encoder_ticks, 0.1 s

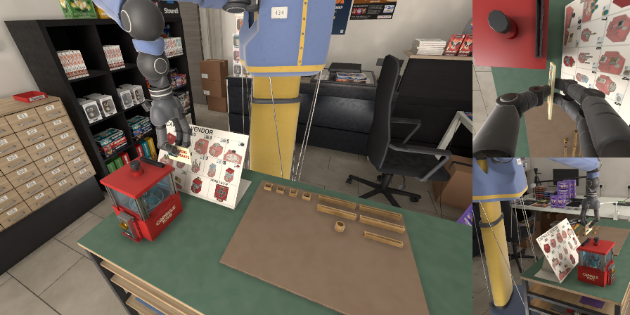R joints 103 61 -119 112 -72 4 -15, 644 -426 294, -7 5 -100, -90 44 8, 0, tips 0 -11 176, 15 10 178, -15 10 178. Torso joints 938. Base. Camera 1244 -208 650, -84 -4 -55, -3 100 -2
3217,2744,695,3318,1228,2089,1874,0,0,-11,176,15,10,178,-15,10,178,938,0,0,2048

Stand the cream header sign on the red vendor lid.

3239,2795,686,3303,1202,2093,1813,0,0,18,159,15,-12,166,-15,-14,165,940,0,0,2048
